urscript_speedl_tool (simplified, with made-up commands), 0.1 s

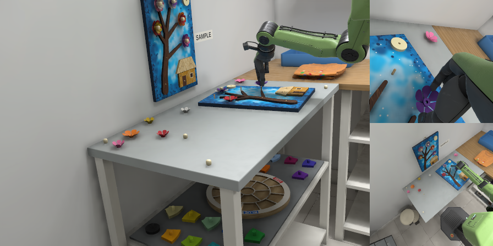R 277 324 1400, 2 100 -1, 2 1 100, 27, tips 15 16 124, 15 74 125, 6 43 71, -10 41 64. Base. Camera 379, -3 32 95, 100 10 0

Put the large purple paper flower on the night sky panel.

speedl(in_tool([0.001, 0.002, 0.042, 0.00, 0.00, 0.00]), a=5)
rq_move(192)
set_thumb([0.000, 0.000, 0.000])
set_index([0.000, 0.000, 0.000])
set_middle([0.000, 0.000, 0.000])
set_ring([0.000, 0.000, 0.000])
set_base([0.000, 0.000, 0.00])
